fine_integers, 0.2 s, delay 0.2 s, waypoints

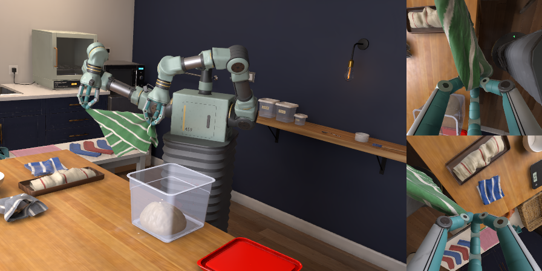R 335 -460 1198, 14 -15 -98, 1 -99 15, 0, tips 0 -9 146, 4 1 143, -6 6 145. L 365 -128 1179, 8 -21 -97, -99 -10 -6, 3, tips 0 11 145, 8 -4 144, -8 -3 144. Base. Camera 1930 513 1579, -93 -25 -25, -28 96 9
33534,-46035,119821,29850,243,2169,0,0,-886,14558,353,112,14285,-601,600,14488,36519,-12798,117924,22443,-20348,3089,256,0,1060,14498,782,-366,14424,-786,-350,14438,0,0,0

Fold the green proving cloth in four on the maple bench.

34234,-44560,117709,29899,241,2135,0,0,20,14056,-372,-156,13887,332,-198,13848,37318,-11356,115804,22447,-20355,3104,0,0,368,14141,-140,106,13867,97,20,13863,-1,31,-4
